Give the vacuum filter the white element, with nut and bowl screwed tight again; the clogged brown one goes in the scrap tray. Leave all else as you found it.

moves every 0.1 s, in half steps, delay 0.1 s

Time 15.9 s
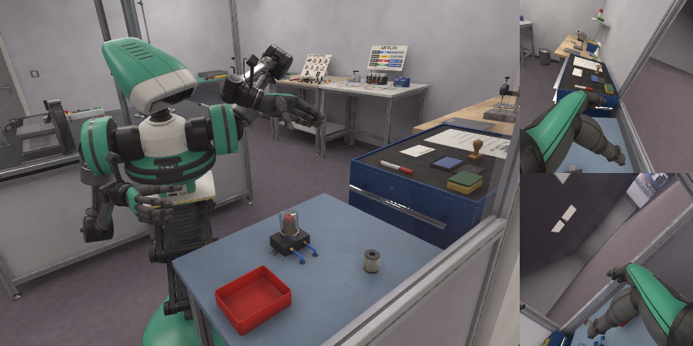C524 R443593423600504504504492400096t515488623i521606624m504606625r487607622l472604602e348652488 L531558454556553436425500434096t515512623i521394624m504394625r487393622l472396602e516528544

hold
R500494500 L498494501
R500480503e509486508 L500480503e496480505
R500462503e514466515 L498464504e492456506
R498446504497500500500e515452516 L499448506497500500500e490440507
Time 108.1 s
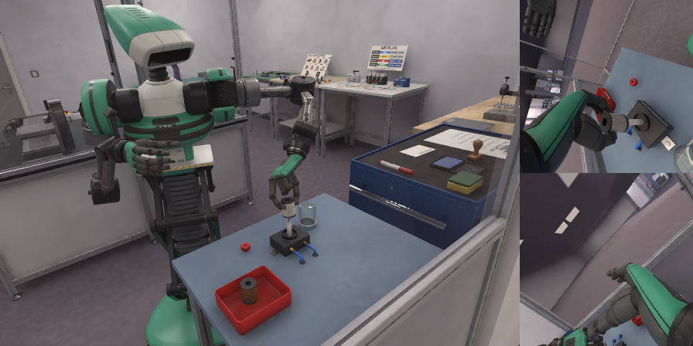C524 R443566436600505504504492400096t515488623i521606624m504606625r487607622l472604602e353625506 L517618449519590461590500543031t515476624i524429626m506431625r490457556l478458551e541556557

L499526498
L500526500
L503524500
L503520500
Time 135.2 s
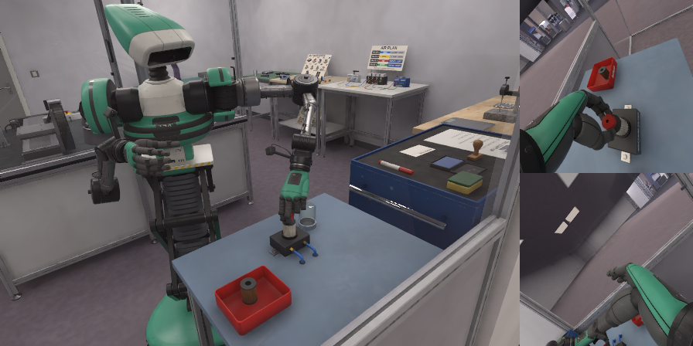C524 R443566436600505504504492400096t515488623i521606624m504606625r487607622l472604602e353624507 L518629449500600501546499589022t515470624i524432625m506435625r490457556l478459551e542555549

L496494498498600501500e501496422
L494496499497612500500
L494494499497618500500
L494496499498618501500e477498387
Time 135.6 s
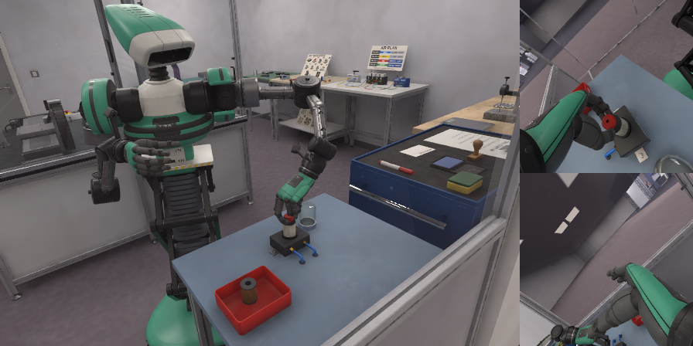C524 R443567436600505504504492400096t515488623i521606624m504606625r487607622l472604602e353624507 L518629449500600500591500540022t514471624i524433625m506435625r490457556l478459551e542554534

L494496499500618500500
L493496500499618498500
L494498502499618498500e461498412
L494498502499618498500
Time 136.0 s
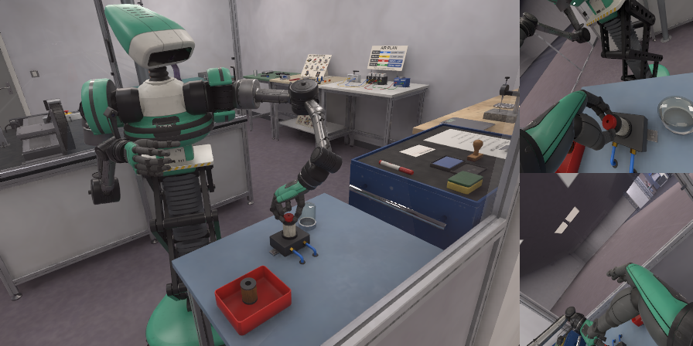C524 R443566436600505504504492400096t515488623i521606624m504606625r487607622l472604602e353624507 L517629448500600500592500460022t515471624i524433625m507436625r490457556l478459551e536555514

L495500504500618497500
L497500502500602497500e472490456
L498498501500560497500
L498498501
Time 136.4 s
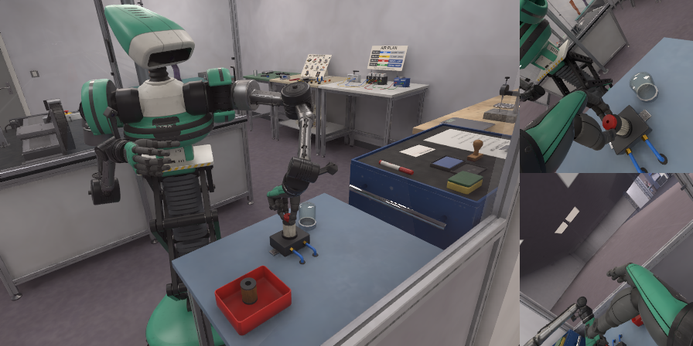C524 R443566436600505504504492400096t515488623i521606624m504606625r487607622l472604602e354625506 L516628449499600500537500407022t515472624i524433625m507437625r490457556l478459551e529554501

hold
L498500501500500500500
hold
L498498501
L500498500500504500500t500488496i499506498m500504498
